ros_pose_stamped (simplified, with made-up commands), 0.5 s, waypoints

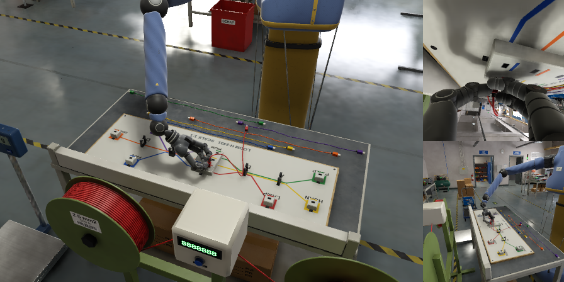R 816 -375 68, 7 77 -63, -100 6 -3, 0, tips 0 -13 161, 15 -2 156, -15 15 162. Base. Camera 1975 -197 1184, -76 -10 -64, -13 99 0
pose: {position: {x: 0.8161, y: -0.3746, z: 0.0675}, orientation: {x: -0.625, y: 0.653, z: 0.283, w: 0.322}}
gripper: {position: 0.0000}
thumb: {thumb_x: 0.0000, thumb_y: -0.0131, thumb_z: 0.1609}
index: {index_x: 0.0152, index_y: -0.0020, index_z: 0.1564}
middle: {middle_x: -0.0152, middle_y: 0.0149, middle_z: 0.1618}
base: {forward: 0.0000, left: 0.0000, turn_left: 0.000}

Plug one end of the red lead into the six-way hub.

pose: {position: {x: 0.8137, y: -0.3789, z: 0.0648}, orientation: {x: -0.614, y: 0.653, z: 0.278, w: 0.344}}
thumb: {thumb_x: 0.0000, thumb_y: 0.0059, thumb_z: 0.1480}
index: {index_x: 0.0152, index_y: -0.0088, index_z: 0.1507}
middle: {middle_x: -0.0152, middle_y: -0.0111, middle_z: 0.1438}
base: {forward: 0.0001, left: 0.0001, turn_left: 0.001}
